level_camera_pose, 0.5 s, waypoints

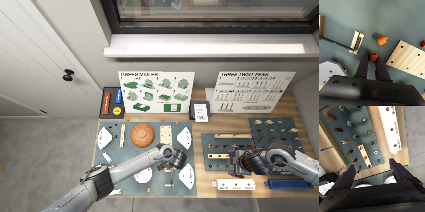R 359 783 4, 0 100 0, -17 0 -98, 94. L 84 932 17, 0 100 0, -23 0 97, 24. Base. Head 0 69. Camera 1813, 0 93 36, 100 0 0
R590696251500600500483500402094 L521733254500600500477500597024 B500500500 E500500

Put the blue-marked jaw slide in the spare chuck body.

L513721252500600500481500598024
